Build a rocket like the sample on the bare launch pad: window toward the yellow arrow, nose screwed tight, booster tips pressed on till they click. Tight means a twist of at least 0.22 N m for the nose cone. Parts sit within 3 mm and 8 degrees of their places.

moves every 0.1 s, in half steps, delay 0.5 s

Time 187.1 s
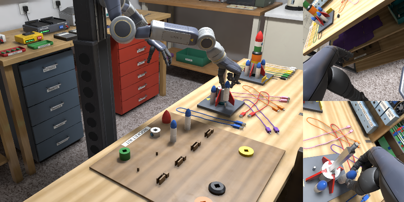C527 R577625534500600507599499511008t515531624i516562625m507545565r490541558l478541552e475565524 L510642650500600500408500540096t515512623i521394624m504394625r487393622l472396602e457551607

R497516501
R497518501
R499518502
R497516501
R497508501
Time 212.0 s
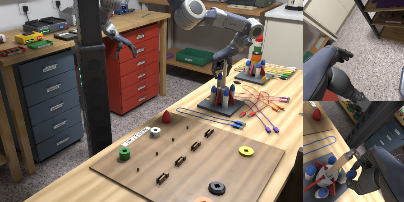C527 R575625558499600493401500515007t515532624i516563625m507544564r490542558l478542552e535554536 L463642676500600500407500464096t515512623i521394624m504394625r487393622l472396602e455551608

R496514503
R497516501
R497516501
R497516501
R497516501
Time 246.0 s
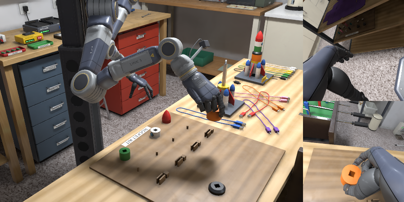C527 R549613464533592520551500414027t515518624i516575626m506545563r490542556l478542551e448601482 L484693648500600500401500515096t515512623i521394624m504394625r487393622l472396602e444602593

R525464603500484500500e568478490
R522466604501484498500e573476498
R522464604501486498500e580474503
R525464603500486500500e586470509
R525466603500484500500e588468517
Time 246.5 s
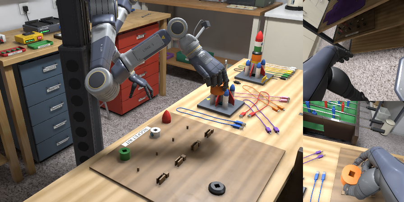C527 R557604492530592524562500422027t515518624i516575626m506545563r490542556l478542551e460599479 L484693648500600500401500515096t515512623i521394624m504394625r487393622l472396602e444602593

R524468601500484500500e585468524
R523474595500486500500e577470529
R519492571e553484528
R515510544501496498500e526500523
R509510523e509504509
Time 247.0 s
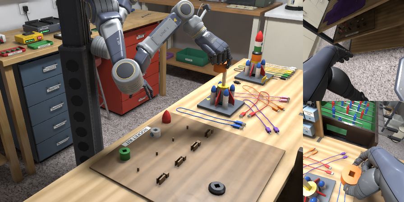C527 R564595520527592528573500431027t515518624i516575626m506545563r490542556l478542551e481592479 L484693648500600500401500515096t515512623i521394624m504394625r487393622l472396602e444602593

hold
hold
hold
R497500501
hold
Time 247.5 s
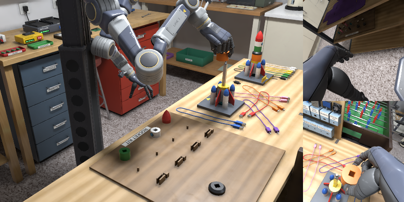C527 R570592539524592530578500438027t515518624i516575626m506545563r490542556l478542551e498586485 L484693648500600500401500515096t515512623i521394624m504394625r487393622l472396602e444602593

hold
hold
R511498517
R523502530501498503500
R524508533
R518516525
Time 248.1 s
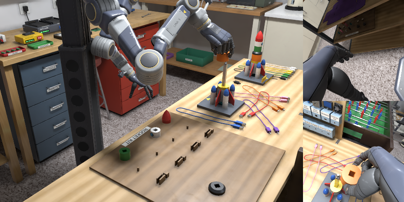C527 R570593539524592531578500438027t515518624i516575626m506545563r490542556l478542551e498586485 L484693648500600500401500515096t515512623i521394624m504394625r487393622l472396602e444602593

R510522516
R502524505
R497522501
R497520501
R497524501e487510495
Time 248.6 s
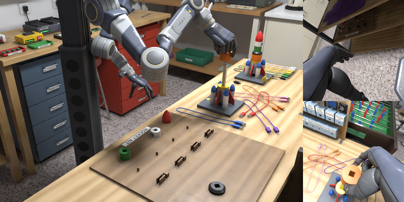C527 R575594544523592531579501439027t515518624i516575626m506545563r490542556l478542551e502585488 L484693648500600500401500515096t515512623i521394624m504394625r487393622l472396602e444602593

R497532501e484512496
R497542501e480520499
R497550501
R497554501
R497554501t502515497i500486497r500501500
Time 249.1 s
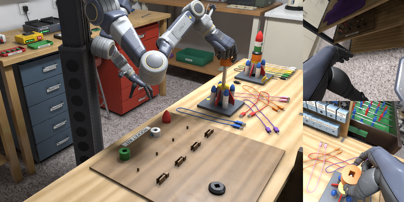C527 R576601545523592531579501439027t515518624i516575626m506545563r490542556l478542551e501589490 L484693648500600500401500515096t515512623i521394624m504394625r487393622l472396602e444602593

R497550501
R499546502e479516501
R497534501
R497520501
R497508501
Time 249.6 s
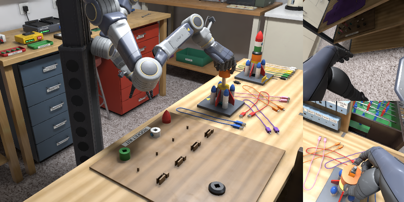C527 R576614545523592531579501439027t515518624i516576626m506545563r490542556l478542551e495595490 L484693648500600500401500515096t515512623i521394624m504394625r487393622l472396602e444602593

hold
hold
hold
Rt499514498i502485498
hold
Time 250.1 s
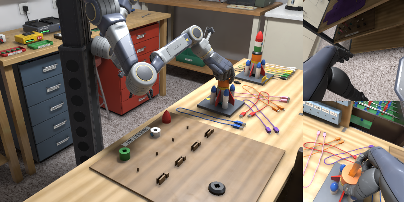C527 R576623545523592531579501439027t516518624i514576625m506545563r490543556l478542551e490599491 L484693648500600500401500515096t515512623i521394624m504394625r487393622l472396602e444602593

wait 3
R498500499
hold
hold
Rt500511498i501489498
Rt500504500i500496500
Rt500499500i500501500
R497496501t500498500i500502500
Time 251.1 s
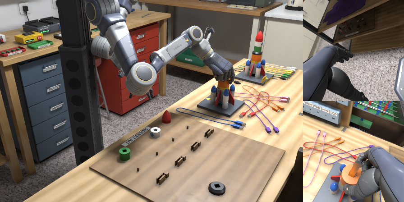C527 R576623545523592531579501439028t516517625i515576626m506545563r490543556l478542551e490599491 L484693648500600500401500515096t515512623i521394624m504394625r487393622l472396602e444602593

R495484497t500497500i500503500
R492468494t500496500i500504500
R477456475t499495500i500505500m500499505r500499502l501498503
R465450455m500498507r500498506l500499503e470490466
R455450443m500498507r500499504l501498506e459488461
R452450441m500500506l500499504e456490463
R453452444m500501504r500500502e456490468
R459456449m500501503l500500502e459490470
